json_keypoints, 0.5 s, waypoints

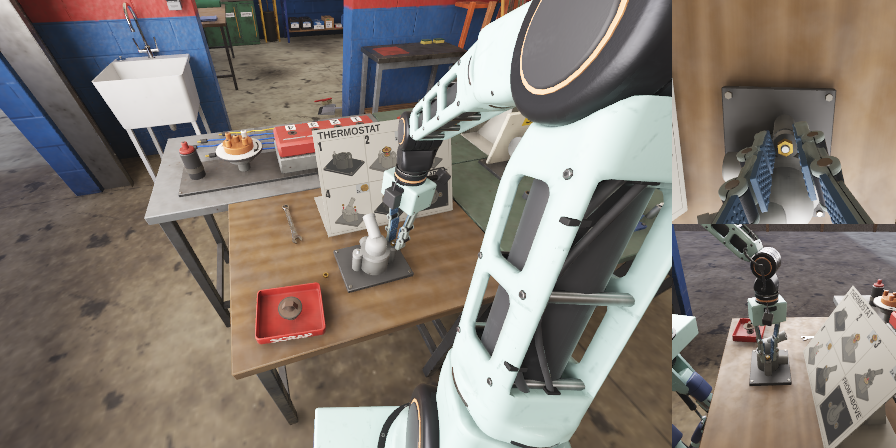R 452 -25 957, 0 -1 -100, -85 -53 1, 21. Base. Camera 2 134 1459, 71 -1 -71, -2 -100 0
{"arm": {"points": [452.7, -24.5, 1077.2, 469.7, -14.3, 957.0, 434.6, -36.2, 957.4]}, "base": [0.0, 0.0, 0.000]}

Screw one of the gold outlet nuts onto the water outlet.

{"arm": {"points": [456.1, -21.2, 1077.2, 458.8, -10.9, 957.2, 453.6, -31.8, 957.2]}, "base": [-0.2, -0.3, 0.000]}
